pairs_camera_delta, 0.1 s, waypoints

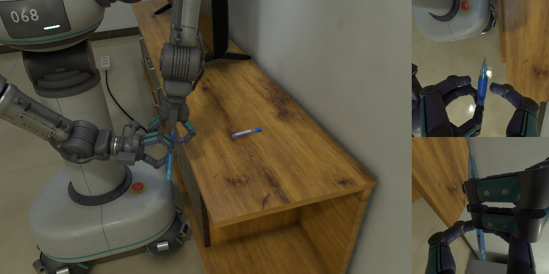R -60 28 633, 99 11 11, 15 -77 -62, 4, tips 0 -10 83, 8 6 84, -8 6 84. L -70 11 667, -16 81 57, 99 12 10, 22, tips 0 17 84, 8 -16 85, -8 -16 85. Camera 493, -6 -82 -58

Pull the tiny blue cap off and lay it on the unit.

R: position x=+0 y=+0 z=+0 grip=-4 thumb thumb_x=+0 thumb_y=+16 thumb_z=-13 index index_x=+0 index_y=-14 index_z=-11 middle middle_x=+0 middle_y=-14 middle_z=-11 | L: position x=+3 y=-13 z=-10 rotation rx=+0.0 ry=-0.3 rz=+0.0 grip=+1 thumb thumb_x=+0 thumb_y=+0 thumb_z=+0 index index_x=+0 index_y=+0 index_z=+0 middle middle_x=+0 middle_y=+0 middle_z=+0
